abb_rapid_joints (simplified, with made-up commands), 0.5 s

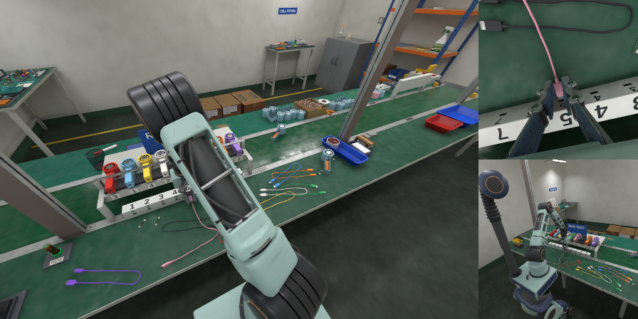R joints -21 44 -13 102 17 34 -3, 529 94 41, 3 1 -100, 1 100 1, 15. Torso joints 324. Base. Camera -4 99 717, 67 -32 -67, -43 -90 0
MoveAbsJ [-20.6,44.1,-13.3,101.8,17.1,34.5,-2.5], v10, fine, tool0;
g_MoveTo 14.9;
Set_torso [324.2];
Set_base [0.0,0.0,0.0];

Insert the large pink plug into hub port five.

MoveAbsJ [-20.2,45.6,-13.4,98.7,16.9,36.1,-2.3], v30, fine, tool0;
g_MoveTo 6.5;
Set_base [-0.1,0.1,0.0];
